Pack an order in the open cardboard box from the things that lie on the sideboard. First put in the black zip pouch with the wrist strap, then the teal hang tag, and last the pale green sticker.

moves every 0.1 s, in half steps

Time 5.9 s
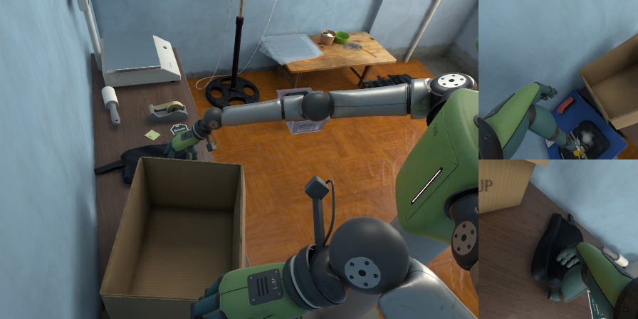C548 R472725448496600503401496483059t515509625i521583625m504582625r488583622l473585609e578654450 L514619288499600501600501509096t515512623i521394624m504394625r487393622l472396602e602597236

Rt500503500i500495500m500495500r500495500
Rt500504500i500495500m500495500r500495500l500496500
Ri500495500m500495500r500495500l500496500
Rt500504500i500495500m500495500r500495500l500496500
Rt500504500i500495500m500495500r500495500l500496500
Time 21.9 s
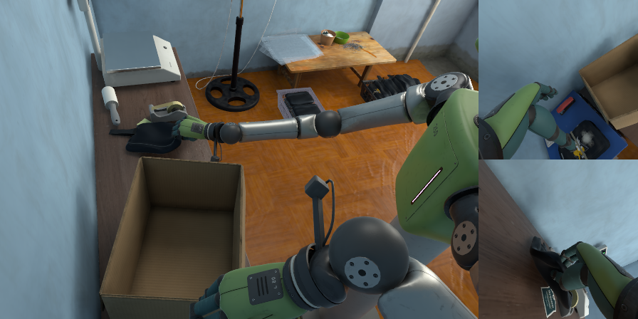C548 R467711467452574547415448493000t519543622i522559624m506552628r488549621l472551609e595677455 L514619288499600501600501509096t515512623i521394624m504394625r487393622l472396602e602597236

R496486498512494505500
R498486500512494505500
R496486502512492505500
R496488502512492505500
R496488502510494505500
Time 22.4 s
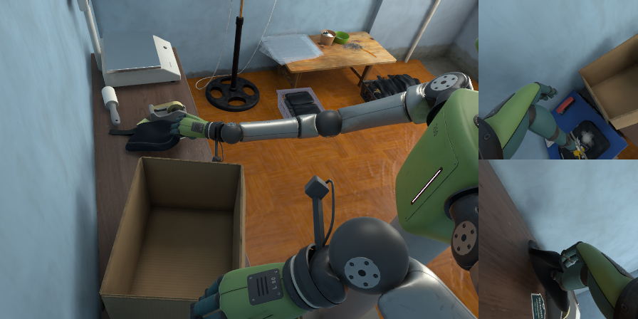C548 R466707467446566552418446483000t519544622i522559624m506552628r488549621l472551609e596677456 L514619288499600501600501509096t515512623i521394624m504394625r487393622l472396602e602597236

R498492500506496504500
hold
hold
hold
R498498500494502498500
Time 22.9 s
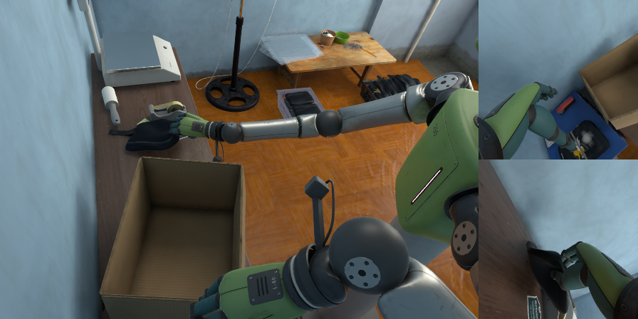C548 R465706467443563553419445479000t519544622i522559624m506552628r488549621l472551609e596677457 L514619288499600501600501509096t515512623i521394624m504394625r487393622l472396602e602597236

R498494502488502499500
R498492502486502497500
R498494502486504497500
R496494500486504497500
R496496500486502497500
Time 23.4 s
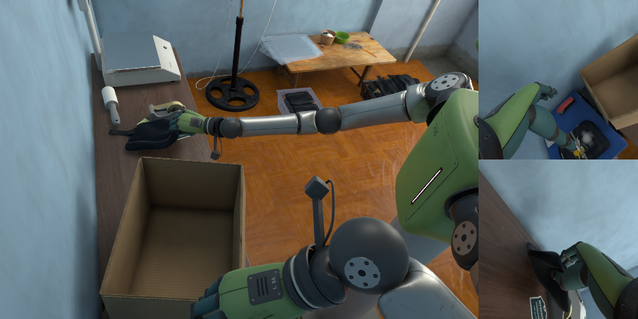C548 R465705467446571546418445488000t519544622i522559624m506552628r488549621l472551609e595675458 L514619288499600501600501509096t515512623i521394624m504394625r487393622l472396602e602597236

R498494502486502497500
R498494502486504497500
R498494502486504497500
R498494502484502497500
R498494504484502499500
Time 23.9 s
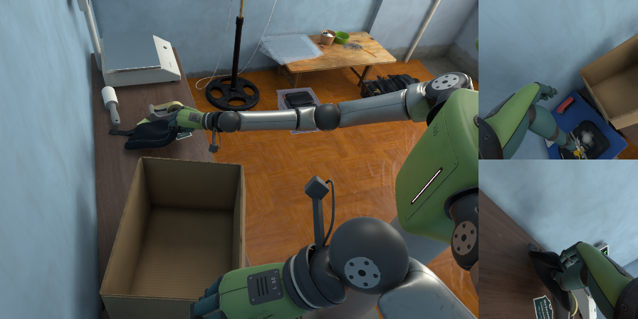C548 R464704468449578536416446498000t519544622i522559624m506552628r488549621l472551609e594673459 L514619288499600501600501509096t515512623i521394624m504394625r487393622l472396602e602597236

R498494504486502499500
R498494502486502497500
R498494502486504497500
R498496502486504497500
R496496502486502497500
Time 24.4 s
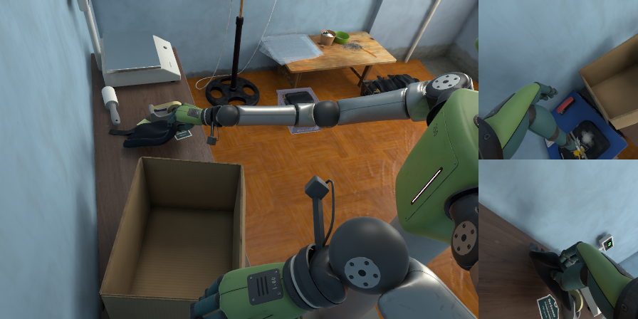C548 R464702468452583527415448507000t519543622i522559624m506552628r488549621l472551609e593671461 L514619288499600501600501509096t515512623i521394624m504394625r487393622l472396602e602597236

R496494502486502497500
R498494502484502497500
R498496502484504497500
R500496502486502497500
R504496496490498499500e503492514
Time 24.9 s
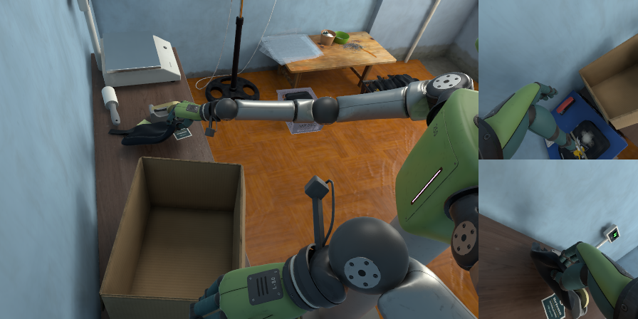C548 R463701468454588514414453516000t519544622i522559624m506552627r488549621l472551609e591668462 L514619288499600501600501509096t515512623i521394624m504394625r487393622l472396602e602597236

R510496493492496500500
R512498491494494500500
R513500489496492500500
R515500489496492500500
R515502489496492500500
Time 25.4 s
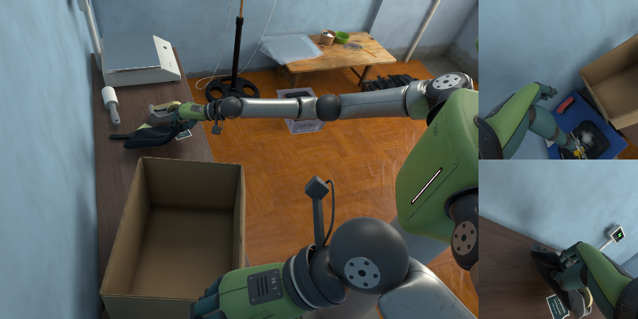C548 R467701465453588507413453513000t519543622i522559624m506552627r488549621l472551609e595669467 L514619288499600501600501509096t515512623i521394624m504394625r487393622l472396602e602597236

R515502487496492500500
R515500487496490500500
R515500487496490500500
R513500489496492500500
R508500494
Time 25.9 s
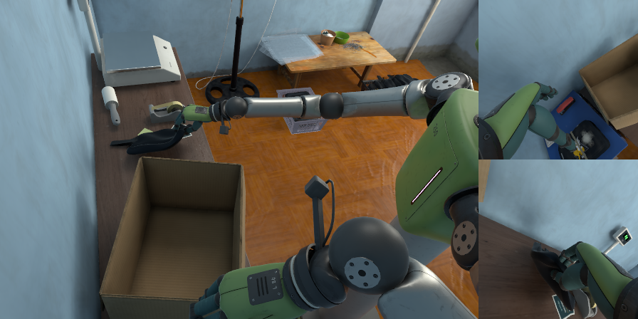C548 R471701462453588501412453508000t519543622i522559624m506552627r488549621l472551609e599670471 L514619288499600501600501509096t515512623i521394624m504394625r487393622l472396602e602597236

hold
hold
hold
R510498491
R521498483
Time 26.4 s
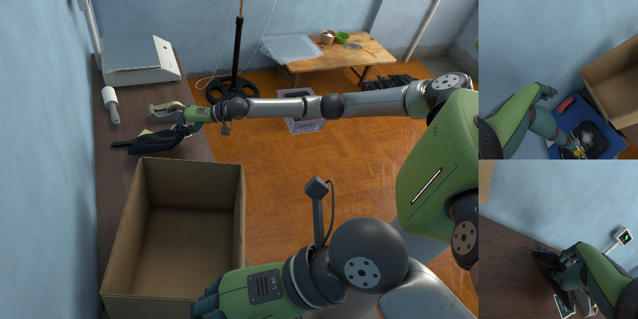C548 R472701460453588501412453508000t519544622i522559624m506552627r488549621l472551609e600671471 L514619288499600501600501509096t515512623i521394624m504394625r487393622l472396602e602597236

R529500476
R532500472
R534500468
R532500470
R532500470
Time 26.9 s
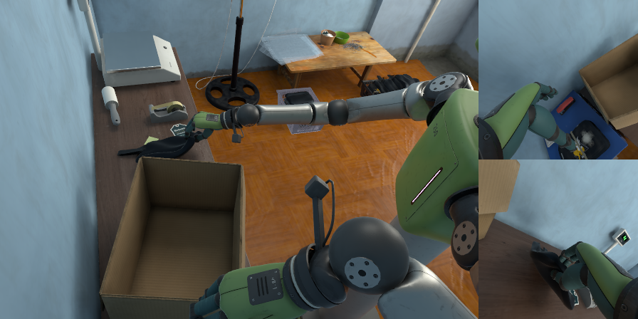C548 R481701452453588501412453508000t519543622i522559624m506552627r488549621l472551609e607677472 L514619288499600501600501509096t515512623i521394624m504394625r487393622l472396602e602597236

R532500470
R534500470
R534500470
R532500470e520512503
R532500470
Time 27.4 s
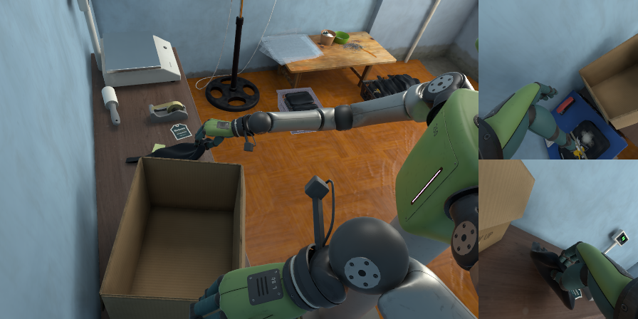C548 R489701444453588501412453508000t519543622i522559624m506552627r488549621l472551609e613682471 L514619288499600501600501509096t515512623i521394624m504394625r487393622l472396602e602597236

R534500470
R534500468
R532500470
R532500470
R530500472
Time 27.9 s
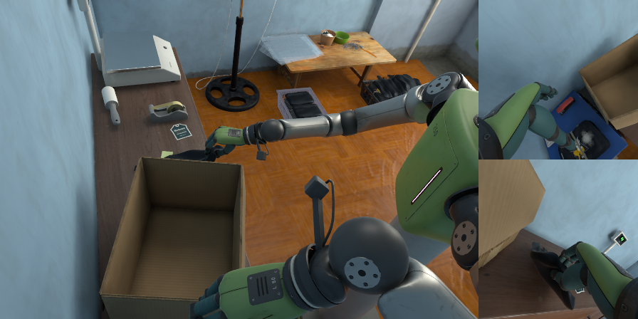C548 R500701435453588501412453508000t519544622i522559624m506552627r488549621l472551609e619687470 L514619288499600501600501509096t515512623i521394624m504394625r487393622l472396602e602597236

R525500477
R513498485
hold
hold
hold
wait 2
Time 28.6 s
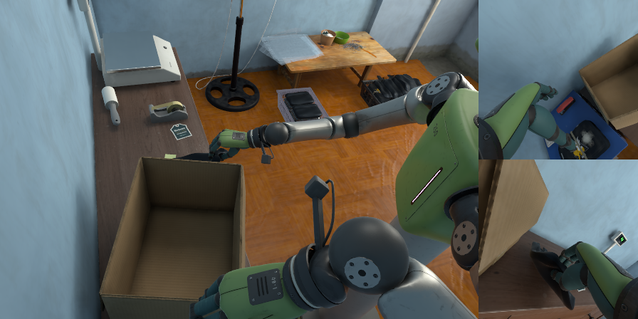C548 R502701433453588501412453508000t519544622i522559624m506552627r488549621l472551609e621688469 L514619288499600501600501509096t515512623i521394624m504394625r487393622l472396602e602597236

R506484502500498496500
R510466501500498494500
R510456501500498494500
R508456500498498492500
R500456502498498492500
